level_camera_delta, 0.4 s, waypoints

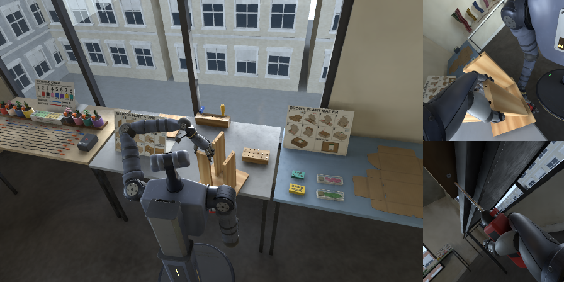R -169 1593 1111, -100 -7 3, 5 -28 96, 0, tips 24 33 125, 21 47 113, 6 33 95, -8 32 95, -26 44 104. L -137 1138 1123, -1 100 0, -89 -1 46, 66, tips 13 -6 125, 22 -102 125, 3 -71 123, -13 -90 121, -28 -92 108. Base. Camera 2225, -5 67 74, 100 8 0

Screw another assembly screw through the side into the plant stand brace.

R500505500499498499500t496520495i498485492m501493483r502493490l509492494 L499499500500502499485t505444487i499535503m500500500r500500500l500500500 B501500500
